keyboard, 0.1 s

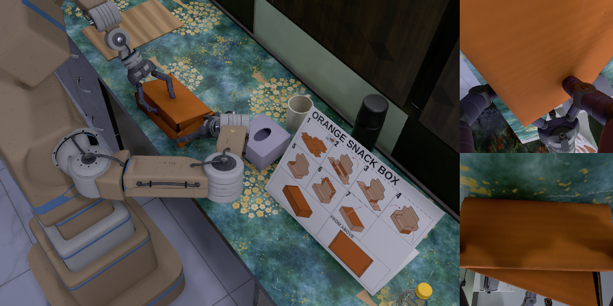R -109 1162 968, -50 67 56, -75 0 -67, 126, tips 0 -79 142, 0 80 142. L -212 1111 1033, 52 79 -33, 74 -23 63, 55, tips 0 34 146, 0 -37 147. Base. Camera 2006, 0 80 60, 100 0 0

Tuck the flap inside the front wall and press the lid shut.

L> a4 s3 k2 j2 x15
